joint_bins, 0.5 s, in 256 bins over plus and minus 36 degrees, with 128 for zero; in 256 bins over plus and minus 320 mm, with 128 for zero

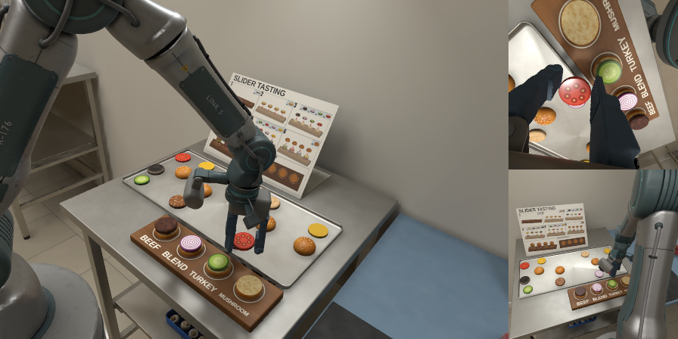R joints 58 25 118 5 43 -68, 276 -371 79, 0 11 -99, -10 99 11, 48. Torso joints 205. Base. Camera -321 -434 648, 85 4 -52, 8 -99 6

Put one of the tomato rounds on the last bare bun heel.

165 124 140 122 121 95 118 128 128 128 128
